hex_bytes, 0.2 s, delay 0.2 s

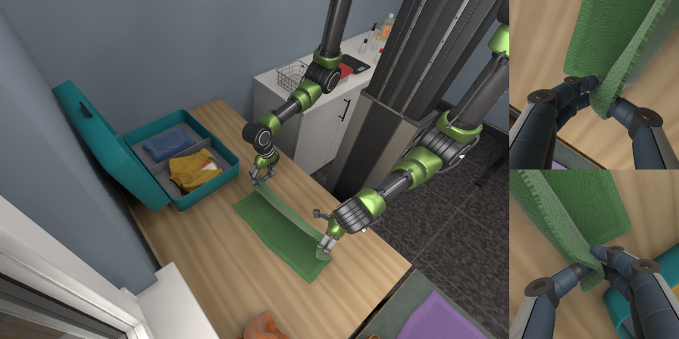R 43 824 623, -22 96 -16, -92 -26 -29, 0, tips 0 -6 145, 12 4 146, -12 5 147. L 255 823 367, -22 96 -17, 44 25 86, 0, tips 0 6 145, 12 -4 146, -12 -8 147. Base. Camera 942, 3 77 64, 100 -3 0

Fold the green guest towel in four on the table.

8388808C68787D87D9FFF8008008008008008008008008008147A08C27937CA7DBFFF800800800800800800800800800800800800
